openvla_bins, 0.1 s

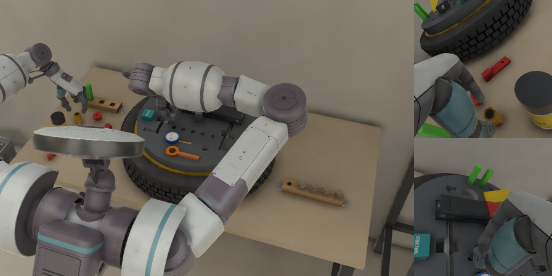R -118 -81 1717, 0 72 70, 75 -46 48, 4, tips 22 41 152, 24 74 154, 9 56 79. L -517 -116 1961, -1 72 70, -99 -12 12, 23, tips 21 -28 153, 22 -88 155, 8 -54 93. Base. Camera 1359, 0 -72 -70

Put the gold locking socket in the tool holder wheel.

128 129 129 128 129 128 0 128 128 128 128 128 128 128 128 128 128 129 129 127 129 128 50 128 128 128 128 128 128 128 128 128 128 128 128
